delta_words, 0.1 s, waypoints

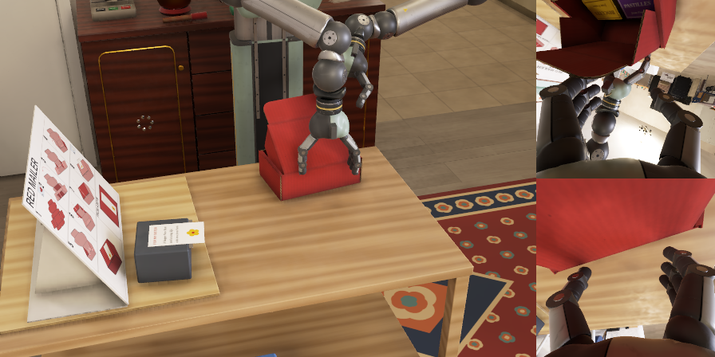R 123 848 1482, 0 100 -1, 99 0 13, 104, tips 0 -62 145, 23 60 147, 0 60 147, -23 60 147. L 167 740 1638, -25 46 -85, 95 27 -13, 74, tips 0 47 145, 23 -45 146, 0 -45 147, -23 -45 146. Base. Camera 934, -1 51 86, 100 2 0

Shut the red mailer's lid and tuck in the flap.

R up 1 open 1t500500500i500500500m500500500r500500500 L left 1 tipaway 0t500500500i500499500m500500500r500500500 B500500499
